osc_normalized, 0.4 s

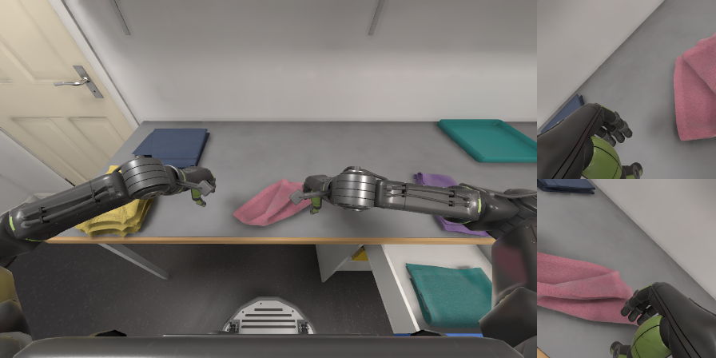R 404 -127 895, 0 1 -100, 99 15 0, 38, tips 15 20 124, 21 73 125, 4 73 125, -12 74 121, -28 76 109. L 422 188 909, 1 -1 -100, -98 22 -1, 37, tips 15 -21 124, 21 -73 126, 4 -73 125, -13 -73 122, -28 -76 110. Base. Head 0 49. Camera 100 0 1353, 66 0 -75, 0 -100 0

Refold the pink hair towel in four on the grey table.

[0.029, -0.234, 0.002, 0.000, 0.001, 0.037, 0.22, 0.000, 0.000, 0.000, 0.000, 0.000, 0.000, 0.000, 0.000, 0.000, 0.000, 0.000, 0.000, 0.000, 0.000, 0.000, -0.004, -0.175, -0.039, -0.001, 0.001, 0.022, 0.22, 0.000, 0.000, 0.000, 0.000, 0.000, 0.000, 0.000, 0.000, 0.000, 0.000, 0.000, 0.000, 0.000, 0.000, 0.000, 0.000, 0.000, 0.000, 0.000, 0.000]
